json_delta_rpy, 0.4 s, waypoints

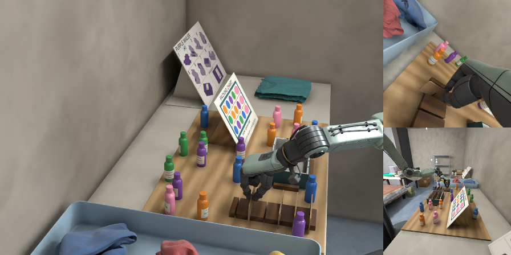R 691 -77 74, -2 -16 -99, 69 -71 11, 0, tips 20 49 148, 22 65 150, 8 53 82, -13 49 73. Base. Camera 1314 937 908, -35 -82 -46, -92 39 0

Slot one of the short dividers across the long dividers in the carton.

{"arm": {"position": {"x": -20.7, "y": -15.4, "z": 53.7}, "rotation": {"roll": 0.0, "pitch": -0.1, "yaw": 7.5}, "thumb": {"thumb_x": 1.1, "thumb_y": 11.6, "thumb_z": -3.8}, "index": {"index_x": 1.9, "index_y": -11.6, "index_z": -4.1}, "middle": {"middle_x": 0.9, "middle_y": 0.6, "middle_z": -5.4}, "ring": {"ring_x": 0.0, "ring_y": 1.4, "ring_z": -4.5}}}
